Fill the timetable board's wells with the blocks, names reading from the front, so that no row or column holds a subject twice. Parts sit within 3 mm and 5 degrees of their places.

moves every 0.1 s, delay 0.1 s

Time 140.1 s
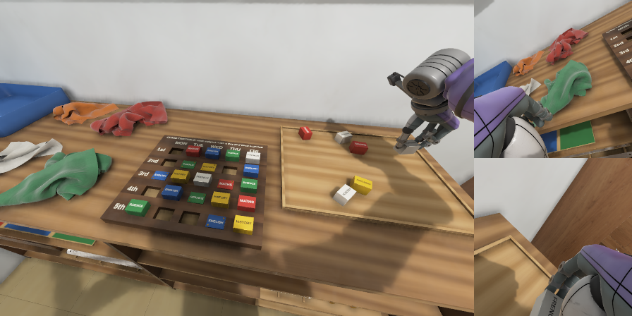C544 R620579344501600499599499514037t515520625i524572626m507572625r490542557e616524268 L374554254500600500518500402096t515512623i521394624m504394625r487393622e387564186 E490544

R433501495499457501500
R433500495499457501500e502499494
R432501495499457500500e500497499
R432500495499456500500e498496503
R433501495499457500500e497498507
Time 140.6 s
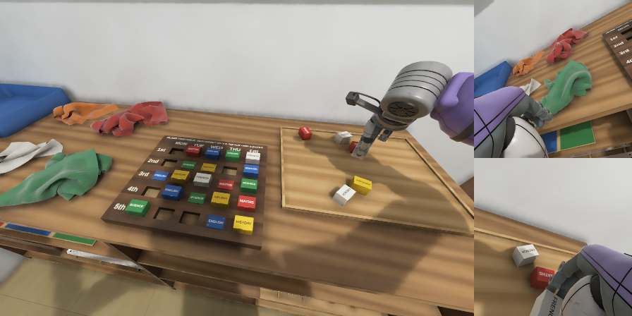C544 R585579341503600500561499579037t515520625i524571626m507572625r490542556e618525264 L374554254500600500518500402096t515512623i521394624m504394625r487393622e387564186 E490544

R433500495500458501500e495496510
R433501495500457501500e490492515
R432501495499456501500
R432500495500456500500
R432500495500457501500
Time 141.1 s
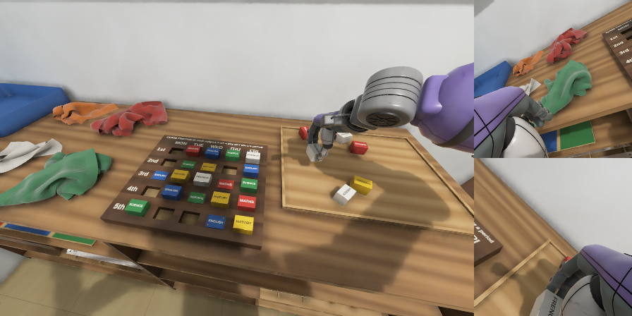C544 R551579338503600501489499599037t515520625i524571626m507572625r490542556e614521271 L374554254500600500518500402096t515512623i521394624m504394625r487393622e387563186 E490544

R432501495500457501500
R433501495500457501500e469489533
R432500495500456501500t503516497r500501500e463488535
R433500496500457501500
R440506496500462501500
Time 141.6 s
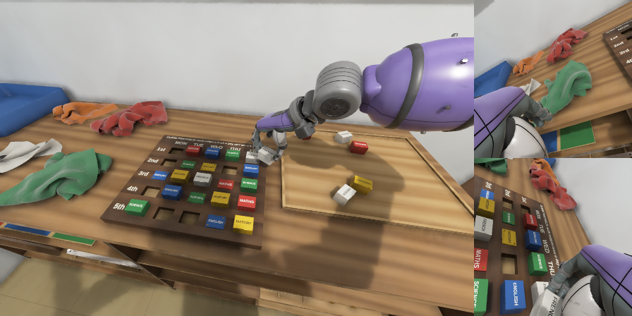C544 R516579335502600503423500564037t515520625i524572626m507572625r490543556e600516286 L374554254500600500518500402096t515512623i521394624m504394625r487393622e387563186 E490544

R449511497501468501500
R463518498500477501500
R477521499500486501500
R490515500500494501500
R497506500
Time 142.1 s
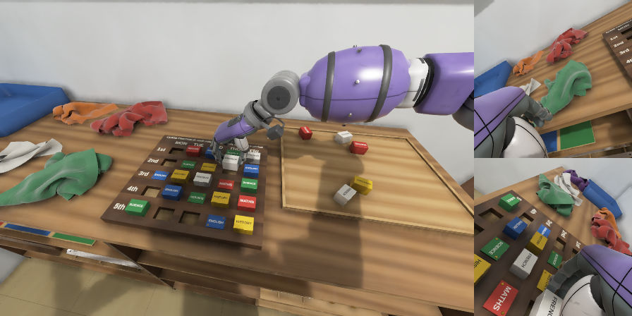C544 R494585334500600504402500519037t516520625i524572626m507572625r490543556e584521299 L374554254500600500518500402096t515512623i521394624m504394625r487393622e387563186 E490544

hold
hold
R500501501499500500500
R501503502497499501500
R501505502496498501500
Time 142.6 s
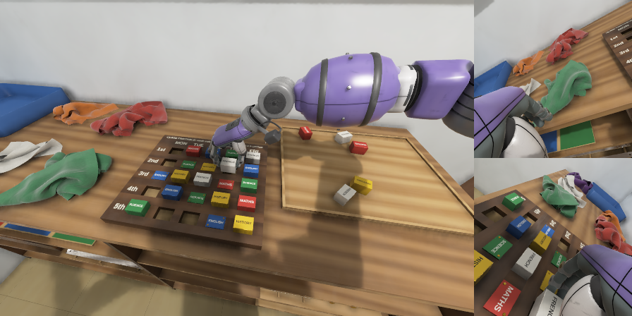C544 R493587334500600504402499518037t516520625i524572626m507572625r490543556e583523300 L374554254500600500518500402096t515512623i521394624m504394625r487393622e387564186 E490544

R501506502497499500500e496501502
R500506500e496500502
R500506500e498500501
R500507499t500516496e501505500
R500505500e500502500
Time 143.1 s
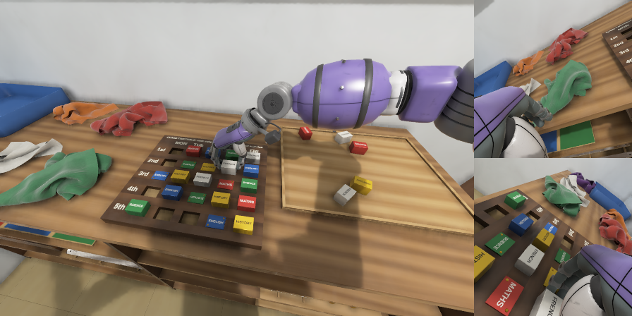C544 R493590334499600500401500516037t516520625i524572626m507572625r490543556e582524300 L374554254500600500518500402096t515512623i521394624m504394625r487393622e387564186 E490544

R500505500
hold
R500502500
hold
hold
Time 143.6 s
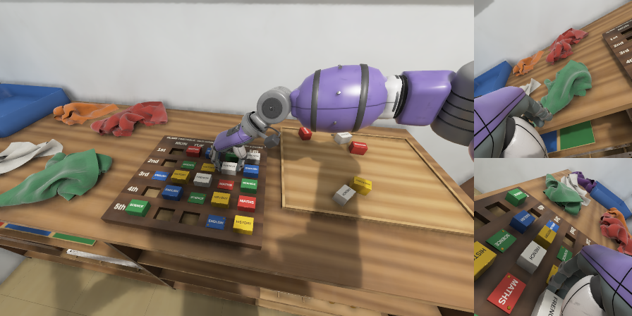C544 R493592335499600500401499516037t515520624i524571626m507572625r490543556e582526301 L374555254500600500518500402096t515512623i521394624m504394625r487393622e388564186 E490544

R500501500t501510499i499495499m500496499
Rt500502500i500499500m500499500
Rt500499500i500501500m500501500
R500500500t500499500i500502500m500502500
R500498500t500498500i500502500m500502500
R500495500t500498500i500503500m500503500
R500489500t500496500i500506500m500505500r500499503
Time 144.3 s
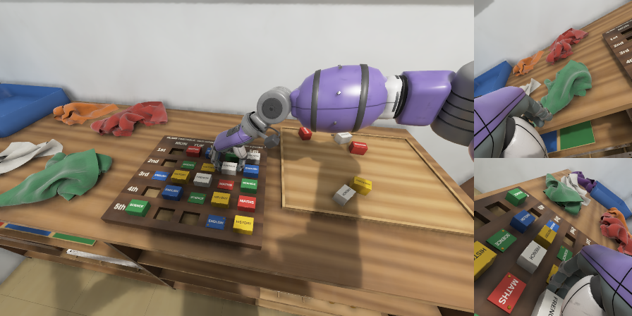C544 R493592334499600500401499516042t515517624i524574626m507574625r490543556e582526301 L374555254500600500518500402096t515512623i521394624m504394625r487393622e388564186 E490544

R501484500t500497500r500499505
R504481499500496500500t500499500r500499505
R509481497500491500500r500499505
R519486495500483500500r500499505
R529492492500474500500r500498504
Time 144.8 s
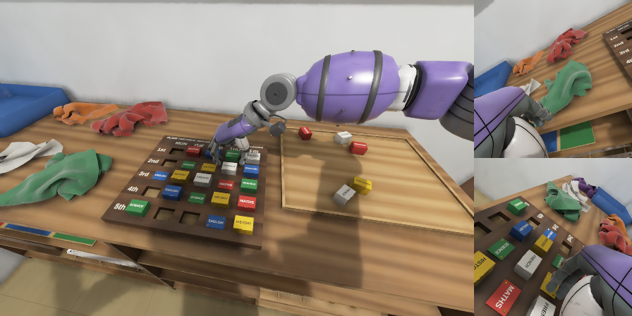C544 R495584334499600500401499511050t515514624i524579626m507579625r490542562e584524299 L374555254500600500518500402096t515512623i521394624m504394625r487393622e388564186 E490544

R538497489499466500500e512510494
R544499487499460500500e511508494
R547500487500458500500e506507497
R547500486500457499500e505505497
R548500487500457499500e502503499
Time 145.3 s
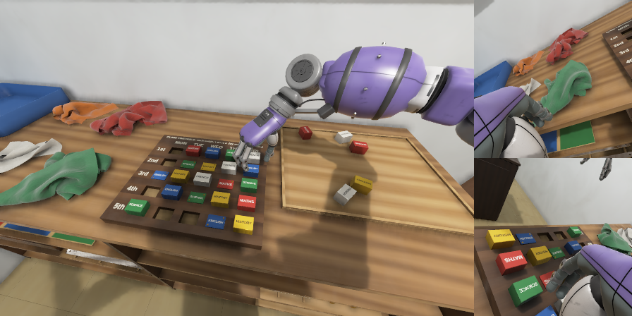C544 R514581328499600500412499453050t515514624i524579626m507579625r490540566e590528296 L374554254500600500518500402096t515512623i521394624m504394625r487393622e387563186 E490544

R547502486499457499500e502503499
R547500486499457499500e503499498
R548501486500457498500e505497496
R548500487500457498500e508498494
R548501487500456499500e510492492
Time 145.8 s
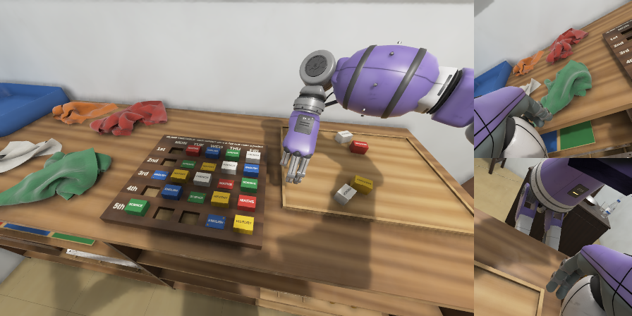C544 R538581321499600500468500405050t515514624i524579626m507579625r490540566e593528294 L374554254500600500518500402096t515512623i521394624m504394625r487393622e387563186 E490544

R547501486499457499500e512483490
R546500486500458499500e515476486 Le499499500
R542503488500463498500e515483485
R535504490500469498500e514488485
R525508493500478499500e511496489
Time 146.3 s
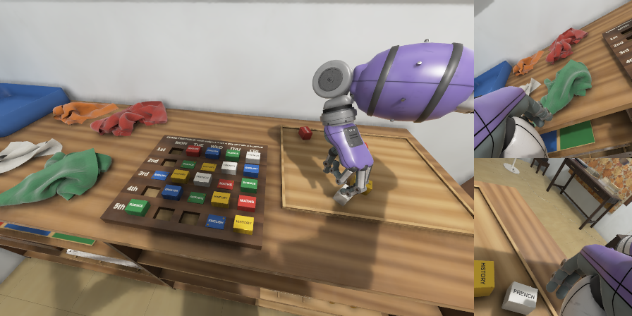C544 R562582314499600500541500409050t515514624i524579626m507579625r490540566e600521288 L374554254500600500518500402096t515512623i521394624m504394625r487393622e387563186 E490544

R515511496500486499500e507500493
R507508498500493499500
hold
R500500500500500500500
hold
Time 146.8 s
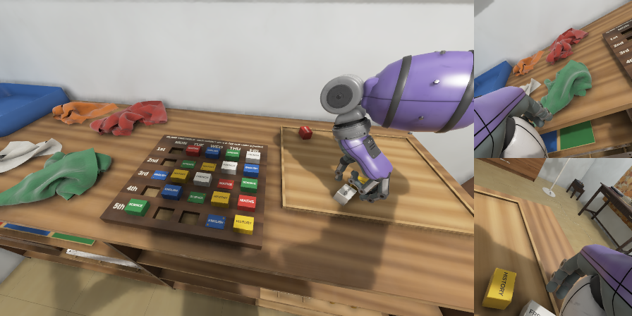C544 R569585312500600500561500421050t515514624i524579626m507579625r490540566e603520284 L374554254500600500518500402096t515512623i521394624m504394625r487393622e387563186 E490544

R500500500
hold
R500505500t500505500i500495500m500495500
R500514501
R501519501t500505500i500494500m500495500
R501518501t500504500i500494500m500495500
R500512500t500504500i500494500m500495500
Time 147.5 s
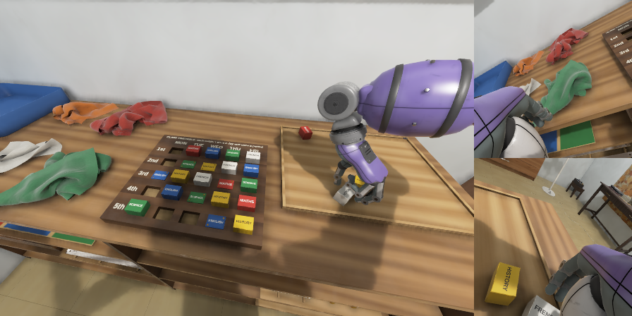C544 R569589312500600500560500420040t515519624i524574626m507574625r490540566e603522285 L374554254500600500518500402096t515512623i521394624m504394625r487393622e387563186 E490544

Rt500504500i500494500m500495500
Rt500504500i500494500m500495500
Rt500505500i500494500m500495500
R500500500t500505500i500493500m500495500
Rt500502500i500497500m500499500
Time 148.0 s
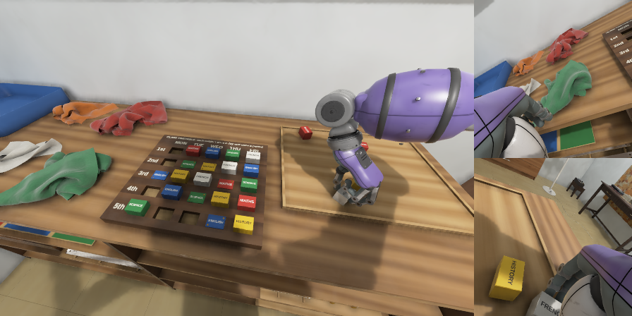C544 R569592312500600500560500420028t515524625i524566626m507567625r490540566e603523285 L374554254500600500518500402096t515512623i521394624m504394625r487393622e387563186 E490544

Rt501507498i499496498m499498498
Rt501513497i499494498m499496498r500500497
Rt501517495i498492497m499494497
R500494500t501515496m500494498r500500497
R500483500t502515496i499491497m500493498r500500497
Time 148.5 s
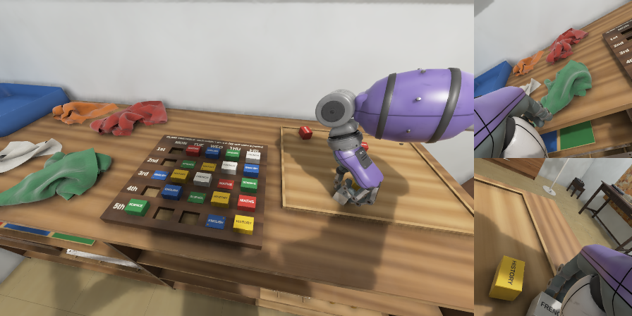C544 R569592312500600500560500420025t515525624i524565626m506566625r490540563e603523285 L374554254500600500518500402096t515512623i521394624m504394625r487393622e387563186 E490544

R497474500500502500500
R493471500500505500500r500500497
R486474500500512500500e494489504
R476482501500522500500r500501497e489491509
R466491501499531500500e486495512
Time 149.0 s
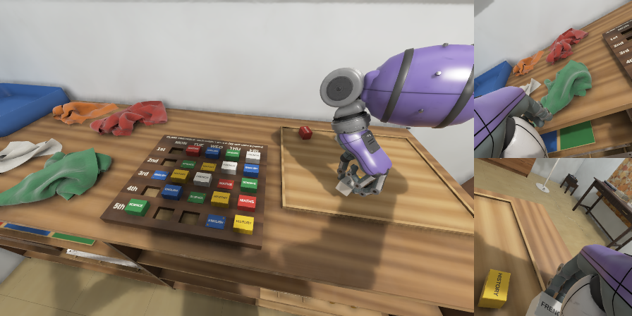C544 R566581312500600500554500416025t515525624i524564625m506565625r490540559e602519285 L374554254500600500518500402096t515512623i521394624m504394625r487393622e387563186 E490544

R458497501499538500500e485499513
R454499501499542500500r500501499e487500511
R452500501500543500500e490499508
R452501501500543501500e495500504
R452501501500544501500r500501499e499501501
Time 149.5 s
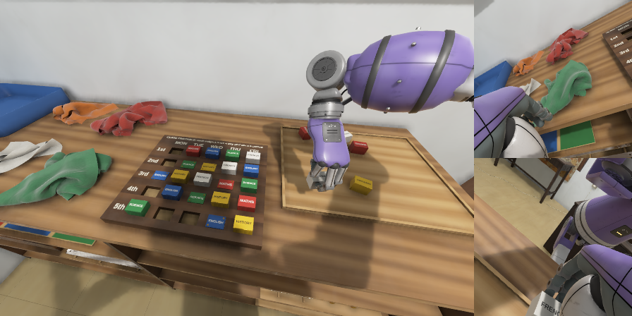C544 R545579313501600499491499400025t515525624i524564625m506565625r490542557e596518291 L374554254500600500518500402096t515512623i521394624m504394625r487393622e387563186 E490544

R452501501500545501500e501499499
R452500502500544501500e502498498
R452499502501543502500e503497497
R452500501501543502500e501494498
R452500501501544502500e497486499
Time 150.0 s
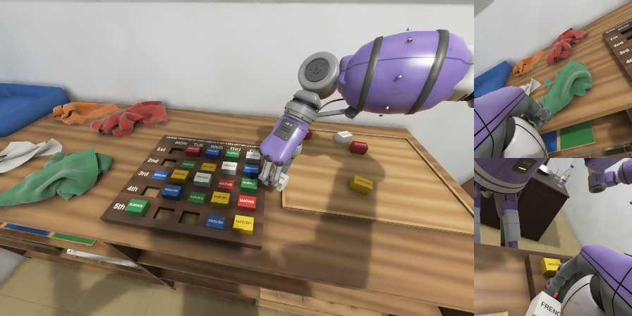C544 R520579314500600499423500436025t515525624i524564625m506565625r490543556e595517291 L374554254500600500518500402096t515512623i521394624m504394625r487393622e387563186 E490544

R451500501500544502500e489477502
R454500500500542502500e479468504
R461500500501535501500
R465499500502531501500
R472499500501525502500e447442495
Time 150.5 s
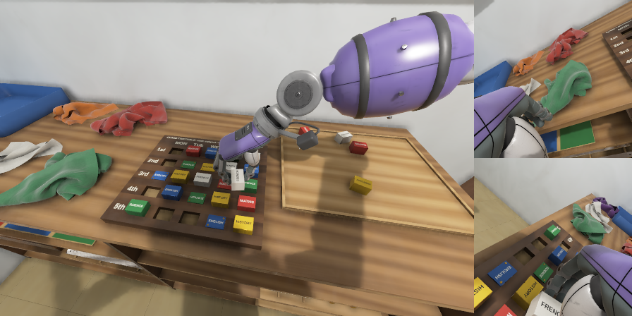C544 R497579314499600499400500504025t515525624i524564625m506565625r490543556e586503293 L374554254500600500518500402096t515512623i521394624m504394625r487393622e387563186 E490544

R481499500501517502500e448448489
R488500501501513500500e459464490
R490500499500510500500e475483495
R489500499500510500500e496504505
R489500500500510500500e509519511
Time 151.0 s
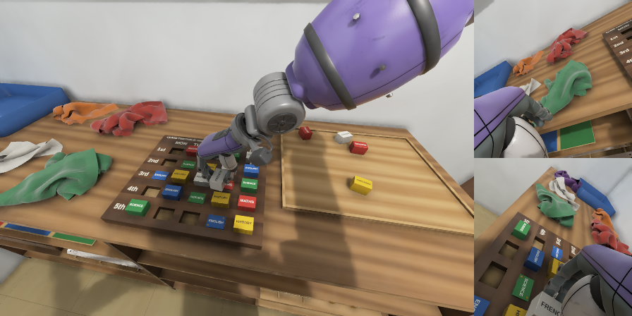C544 R487579314498600501406498534025t515525624i524564625m506565625r490543556e564483290 L374554254500600500518500402096t515512623i521394624m504394625r487393622e387563186 E490544

R489499502500511501500e510523513
R489499501500511501500e505520511
R485500501501513500500e498520513
R472501501501524500500e483531521
R459500502501536500500e461535525
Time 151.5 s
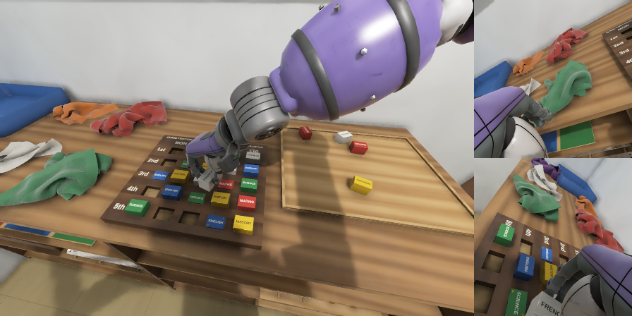C544 R481579314499600501415498552025t515525624i524564625m506565625r490543556e566492296 L374554254500600500518500402096t515512623i521394624m504394625r487393622e387563186 E490544

R452499501500543501500
R450499501501545501500
R450500500501544500500e415505495
R452502500501542500500e419515490
R457506499501538500500e432534491
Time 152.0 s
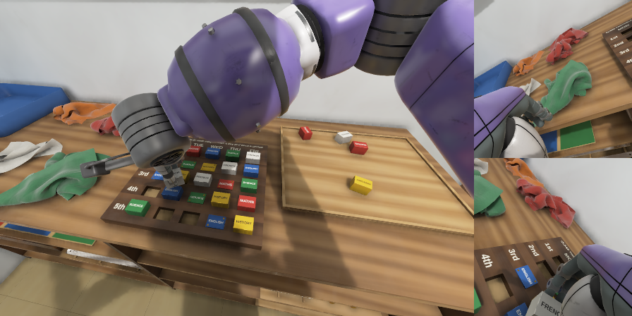C544 R458579316499600502470498595025t515525624i524564625m506565625r490543556e536503302 L374554254500600500518500402096t515512623i521394624m504394625r487393622e387563186 E490544

R465511499501532500500e445547492
R476518499501522500500e462544493 Le500501501
R486520500501513500500e477532494
R494514500501506500500e490519497
R498506500e497508499
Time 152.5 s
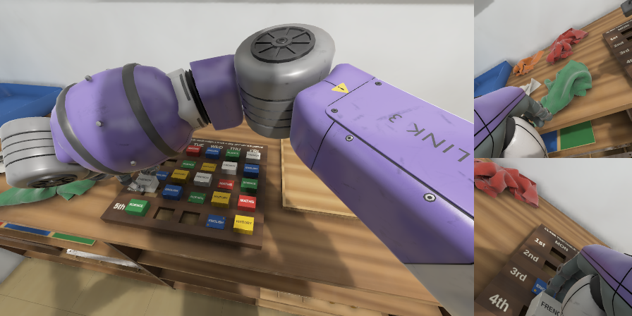C544 R442585315501600503518497598025t515525624i524564625m506565625r490543556e511521298 L374554254500600500518500402096t515512623i521394624m504394625r487393622e387563186 E490544

hold
hold
hold
R500502501498500499500
R499505501496500497500
R499506501496500497500e497510499
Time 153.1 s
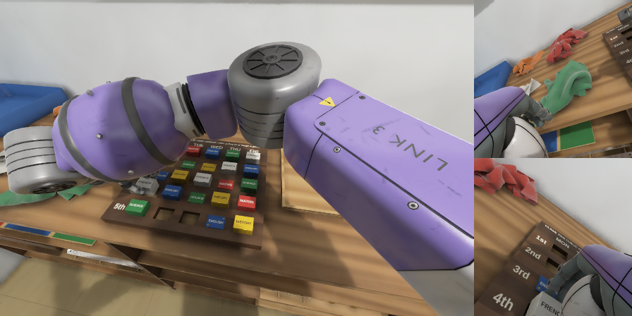C544 R442587316501600503520497598025t515525624i524564625m506565625r490543556e510524298 L374554254500600500518500402096t515512623i521394624m504394625r487393622e387564186 E490544

R499506500e499511500
R500506500e501510501
R500506500e501509501
R500506500e502509501
R500506500e499508500
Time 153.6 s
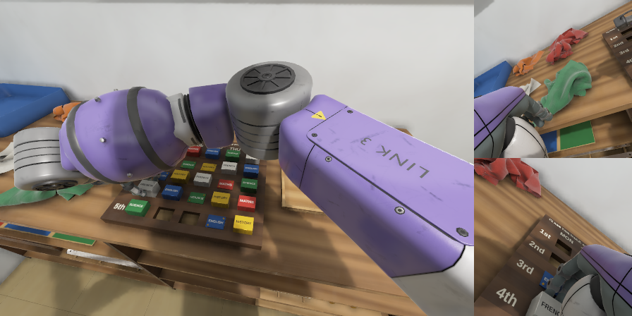C544 R442590316504600499520500598025t515525624i524564625m506565625r490543556e509528298 L374554254500600500518500402096t515512623i521394624m504394625r487393622e387564186 E490544

R500504500
hold
hold
hold
Rt501510498i498494499m500496499
R500501500t500502500i500499500m500499500e500507500
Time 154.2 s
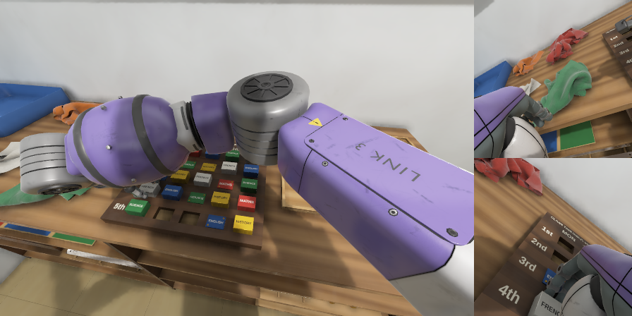C544 R442592316504600499520500598025t515525624i524564625m506565625r490543556e509530298 L374554254500600500518500402096t515512623i521394624m504394625r487393622e387564186 E490544

Rt500499500i500501500m500501500e502510501
R500500500t500499500i501501500m500501500
R500498500t500498500i500502500m500502500e500506500
R500494500t500498500i500502500m500503500e501505500
R500490500t500494500i500509500m500507500r500499502
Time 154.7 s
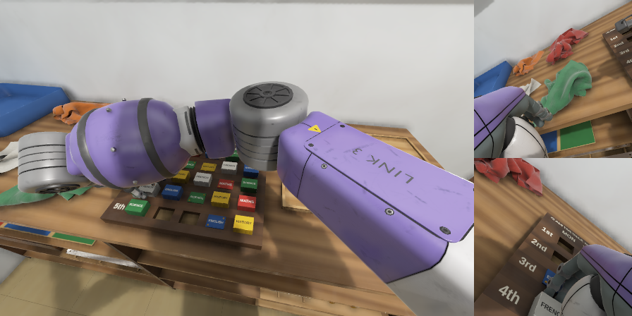C544 R441591316504600499520500598030t515522624i525567626m506568625r490543556e509533298 L374554254500600500518500402096t515512623i521394624m504394625r487393622e387564186 E490544

R501485500t500496500i500508500m500507500r500499505
R505481503500501500500i499506500r500497506
R512481507500504500500r500498506
R524485513500507500500r500499505
R536492519500511500500
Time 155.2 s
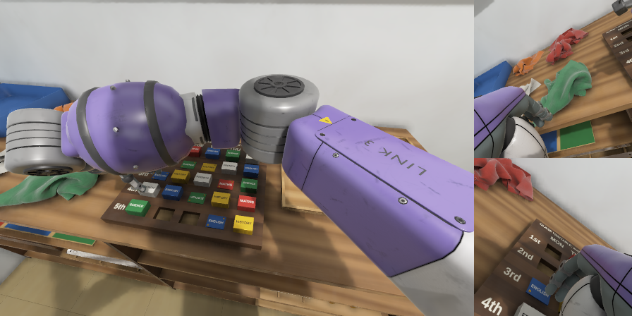C544 R445583317503600499524500597042t515518624i524575626m506575625r490540563e512531300 L374554254500600500518500402096t515512623i521394624m504394625r487393622e388564186 E490544

R548497526500514500500e537496515
R557499530500516500500r500500501e544486515
R559499531500517500500e543474511
R559499531500518500500e542475507
R559500531500518500500e543486505
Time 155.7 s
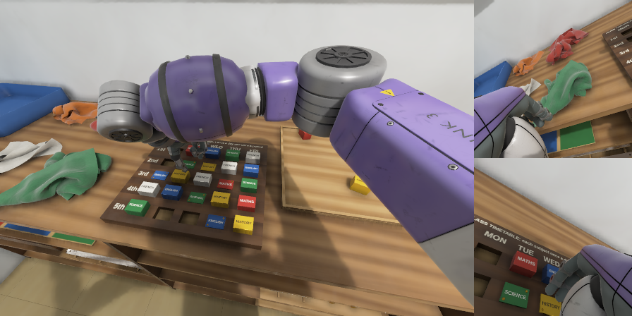C544 R471581332502600499548500588042t515518624i524575626m506575625r490540566e531525306 L374554254500600500518500402096t515512623i521394624m504394625r487393622e387564186 E490544

R560501532500518500500e542490503
R561500532500518500500e539491501
R558498531501517500500e535492499
R560500531501517500500e535498498
R559500531500517500500e532501497
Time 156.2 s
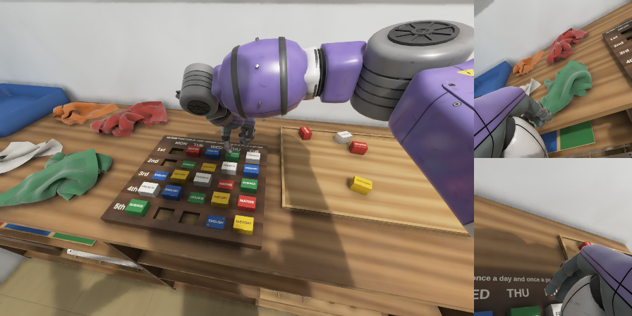C544 R502582348501600499573500568042t515518624i524575626m506575625r490540566e551519308 L374554254500600500518500402096t515512623i521394624m504394625r487393622e387564186 E490544

R560500532500518500500e529502496
R558501531501518500500
R560500532501518500500
R560500531501517500500
R561500531501517499500e511505498
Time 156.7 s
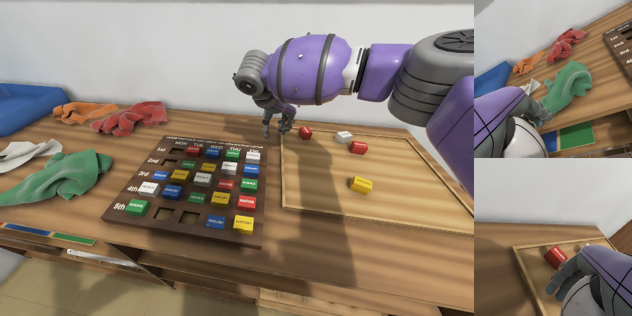C544 R533582364500600499591501542042t515518624i524575626m506575625r490540566e566521306 L374554254500600500518500402096t515512623i521394624m504394625r487393622e387564186 E490544

R558500530501517499500e503505500
R552502528501515500500e498505501
R543504524501513500500
R530508516501509499500
R517510509501505499500
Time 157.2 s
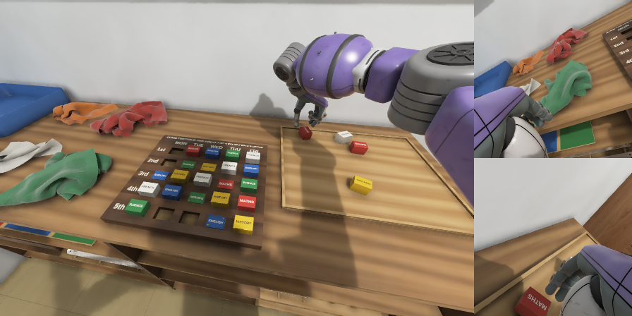C544 R560583378499600499599501516042t515518624i524575626m506575625r490540566e567524306 L374554254500600500518500402096t515512623i521394624m504394625r487393622e387564186 E490544

R507508505
hold
R499500500
hold
hold
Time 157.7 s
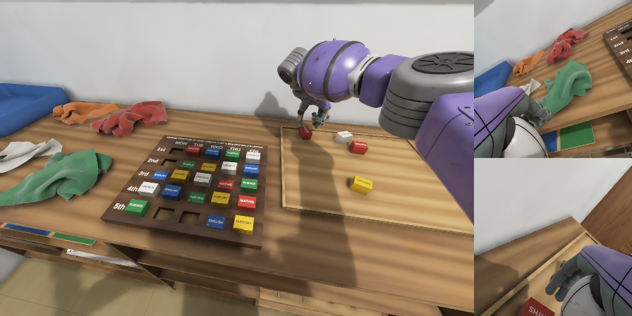C544 R563585379500600500599500513042t515518624i524575626m506575625r490540566e565527306 L374554254500600500518500402096t515512623i521394624m504394625r487393622e387564186 E490544

R501510502t500503500i500496500m500497500
R501519503t500505500i500494500m500495500
R501521502t500505500i500494500m500495500
R500515501t500505500i500494500m500495500
R499508500t500504500i500494500m500495500
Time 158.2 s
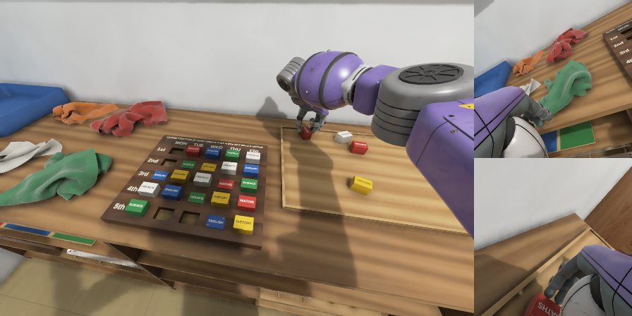C544 R563592380500600500599500513032t515522624i524569626m506570625r490540566e564530307 L374554254500600500518500402096t515512623i521394624m504394625r487393622e387563186 E490544

R499503500t500504500i500493500m500495500
Rt501500500i500498500m500494500
Rt501504499i500497499m500498499
Rt501511497i499495498m500497498r500501498
Rt501517496i499493498m500496498r500500497
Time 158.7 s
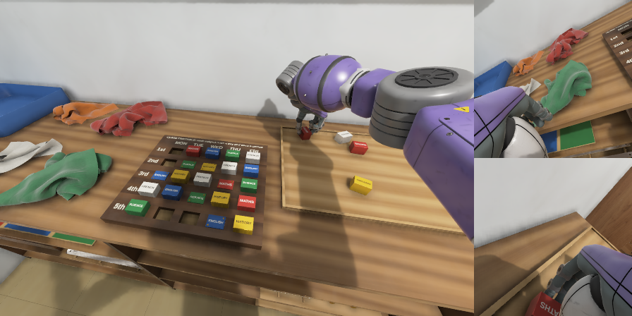C544 R563593380500600500599500513027t515523625i524565626m506566626r490540566e563531307 L374554254500600500518500402096t515512623i521394624m504394625r487393622e387563186 E490544

R500498500i499492498m499495498
R500489500m499494498r500500497
R500478500500499500500r500500497
R497471497500496500500
R494470494500491500500r500500497e517477495
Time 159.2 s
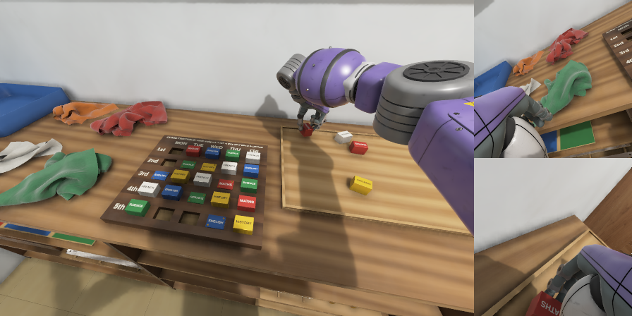C544 R563587380500600500599500514025t515525624i524565626m506566625r490540561e564529307 L374554254500600500518500402096t515512623i521394624m504394625r487393622e387563186 E490544

R488477488500482500500
R481487482499474500500
R474494476499465500500r500501498
R470498473499459500500
R468500470499456501500e536493480
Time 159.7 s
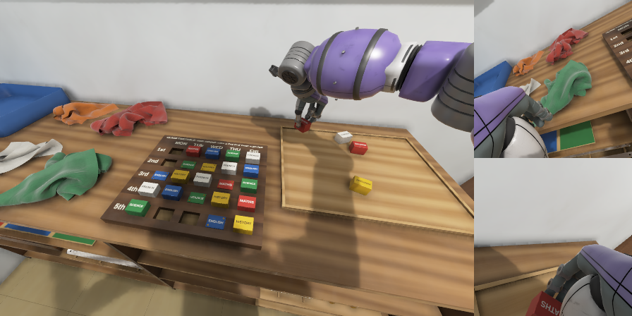C544 R554579372501600500583499555025t515525624i524565626m506566625r490541558e579520301 L374554254500600500518500402096t515512623i521394624m504394625r487393622e387564186 E490544

R467500470499456501500i499491498r500501499e530495482
R468500470499456501500e526498483
R468500471500456500500e525502483
R468501471500456500500r500501499e522502484
R467501471499455500500e517503487
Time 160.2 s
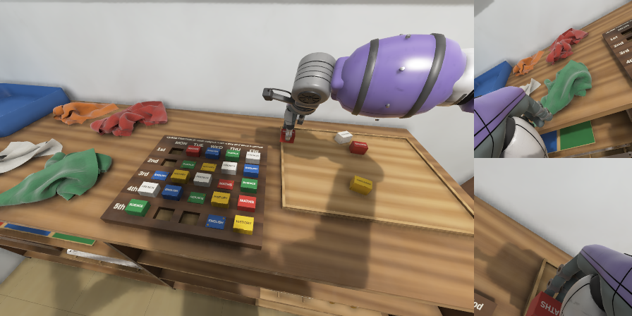C544 R537579356501600501520499598025t514525624i524565626m506566625r490542556e594518292 L374554254500600500518500402096t515512623i521394624m504394625r487393622e387563186 E490544

R468500471499455501500e514501488
R468500471499455501500
R468500471499456501500
R467500471500455500500
R468500472500456500500
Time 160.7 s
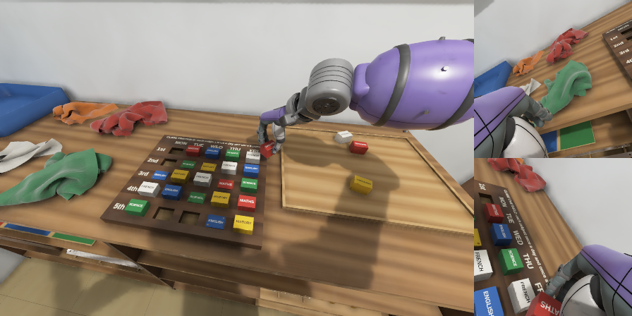C544 R520579341501600500444500583025t514525624i524565626m506566625r490543556e600519287 L374554254500600500518500402096t515512623i521394624m504394625r487393622e387563186 E490544

R467500471499455500500e491500508
R468501472499456501500e487501511
R467500472499456501500e482504515
R467501472499456501500e477508519
R467500471500455500500
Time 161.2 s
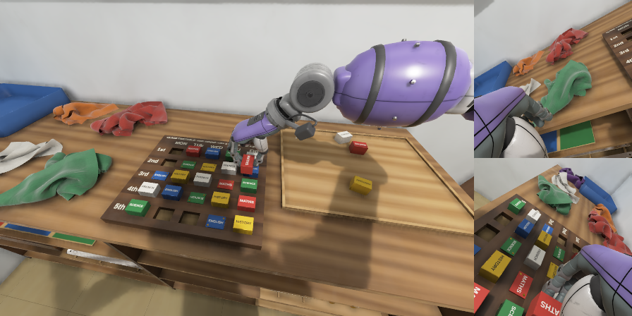C544 R504579326501600501402501518025t514525624i524565626m506566625r490543556e595521291 L374554254500600500518500402096t515512623i521394624m504394625r487393622e387564186 E490544

R467501471500455500500
R467500471499455500500
R468500472499457500500e456509521
R467500470500456501500e449508520
R468500471500457501500e447505516
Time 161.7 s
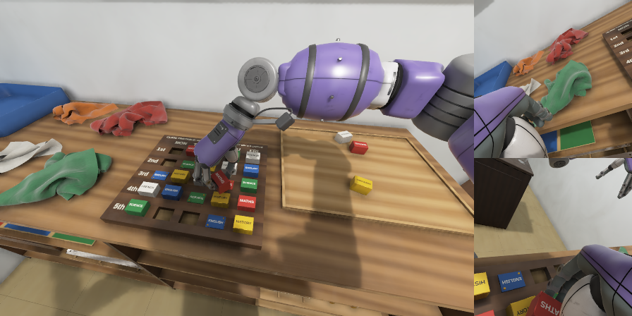C544 R487579311500600502418501443025t514525624i524565626m506566625r490543556e577526303 L374554254500600500518500402096t515512623i521394624m504394625r487393622e387563186 E490544

R468501471500456500500e442505513
R471505475500461500500e445506508
R476512478500467500500e452510504
R484518485500477500500e466511501
R491521491500487500500t503515497i498491497m500494498
